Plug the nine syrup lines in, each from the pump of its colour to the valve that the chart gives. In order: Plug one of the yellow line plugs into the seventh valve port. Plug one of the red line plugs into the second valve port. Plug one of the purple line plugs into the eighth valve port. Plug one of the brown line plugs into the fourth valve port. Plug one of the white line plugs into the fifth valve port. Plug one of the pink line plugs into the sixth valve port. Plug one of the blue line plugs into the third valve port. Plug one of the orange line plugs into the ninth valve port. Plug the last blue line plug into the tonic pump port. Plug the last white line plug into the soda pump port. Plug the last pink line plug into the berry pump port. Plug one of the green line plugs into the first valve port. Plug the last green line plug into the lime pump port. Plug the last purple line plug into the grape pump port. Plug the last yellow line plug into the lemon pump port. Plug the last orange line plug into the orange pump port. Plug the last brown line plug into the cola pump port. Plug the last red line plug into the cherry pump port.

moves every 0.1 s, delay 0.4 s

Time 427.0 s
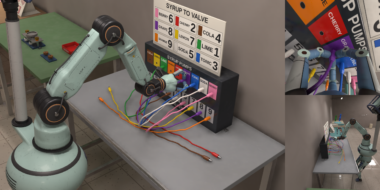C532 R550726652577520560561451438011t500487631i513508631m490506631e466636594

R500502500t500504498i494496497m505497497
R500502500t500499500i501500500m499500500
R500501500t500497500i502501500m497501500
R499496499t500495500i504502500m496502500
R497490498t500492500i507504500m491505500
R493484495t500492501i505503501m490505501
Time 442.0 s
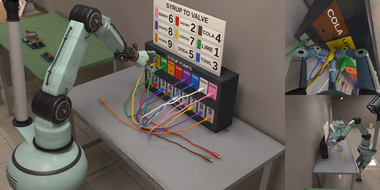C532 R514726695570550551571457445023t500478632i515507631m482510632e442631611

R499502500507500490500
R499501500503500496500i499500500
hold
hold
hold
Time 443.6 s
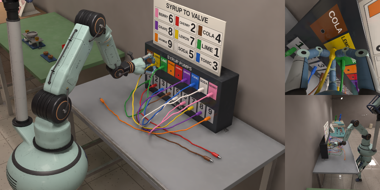C532 R513726695578521560561451437015t500484633i513508633m487508632e445638618

R503500503t500508496i490494494m508496494
R503500503t500508496i489493493m509495493
R504501503t500509495i488493492m510494492
R505501504i486492491m511494492
R506501504t500510494i485491489m512493491
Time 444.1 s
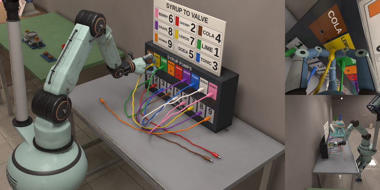C532 R514726696578521560561451437013t500483632i513508632m490506632e446638618

R507502504i486491490
R507502505
Rm512494492
hold
hold
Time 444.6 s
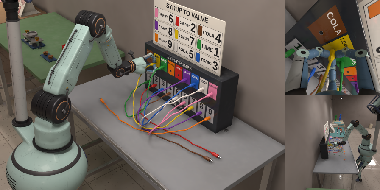C532 R515725696578520560561451437011t500485631i512508631m490505631e446639618

R506502505
R507502505
hold
R505501503
R505501504
hold
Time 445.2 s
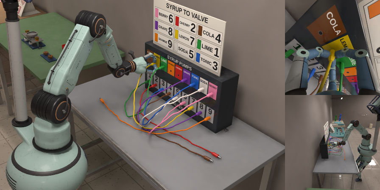C532 R516725697578520560561451437011t500485631i512508631m490505631e446639618

hold
R502501501t500505498i492495496m507497497
R500501499t500500499i499500500m501500500
Rt500498500i502501500m498501500
R500500500t500496499i503502499m496502499
R499496499t500493501i506504500m491504500
R496491497t500493501i506503501m491505501
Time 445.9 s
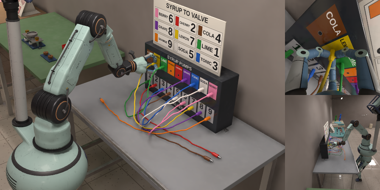C532 R516725697578520560561451437012t500484632i512508632m490506632e446639618

R493485495t500497501m494504501
R490480492
R485476488m499501501
R479476485499499500500i501500500
R473484487497493503500
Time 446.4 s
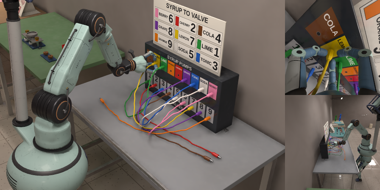C532 R514722696578521560561452437029t500476632i518511632m481511632e444636616

R469492490496487505500
R467496491494484506500
R467498492493484506500
R466499492493483506500
R466499492492483506500
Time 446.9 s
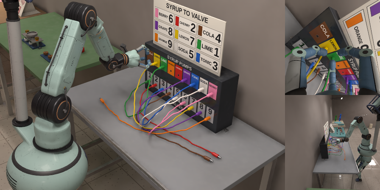C532 R501712689570526566569452446030t500477632i520511632m480512633e437624604

R467500492492483506500
R467502492492483505500
R469506493491483504500
R472511494491483504500
R475518494491483503500
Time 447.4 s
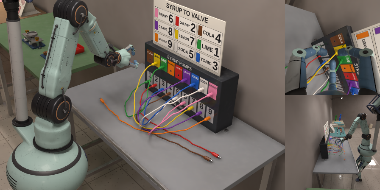C532 R482712685545541579586455475030t500477632i520511632m480512633e430616590

R477523495490484503500
R479526496490484502500
R480528496491483501500
R480529496491483501500
R481529497491484501500
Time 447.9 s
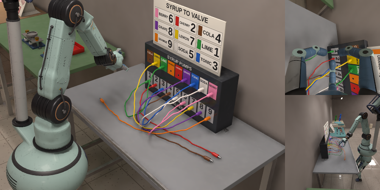C532 R466719682517557581591459510030t500477632i520511632m480512633e429614586

R481530497490484500500
R482530497490483499500
R483531497491483498500
R485532498491484498500
R487533499491484498500
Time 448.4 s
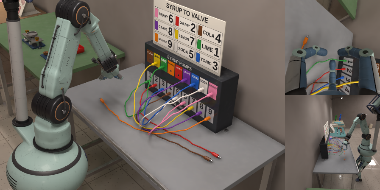C532 R455735679493570571583464543030t500477632i520511632m480512633e435619594

R490533499492484497500
R493532499493487497500
R496528500495492498500
R498523500498496499500
R499517500
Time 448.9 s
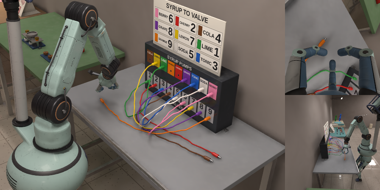C532 R447753677477581554563470572030t500477632i520511632m480512633e441627606

R500512499500500500500
R500509499
R500505500
hold
hold
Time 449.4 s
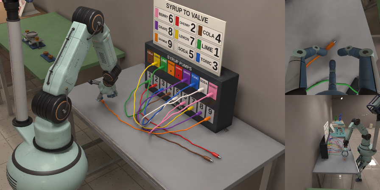C532 R445765677474584548557472578030t500477632i520511632m480512633e445634613

R497504503500499500500
R494508507500498500500
R493510509500498500500
R494510509500498500500
R495510507500498500500
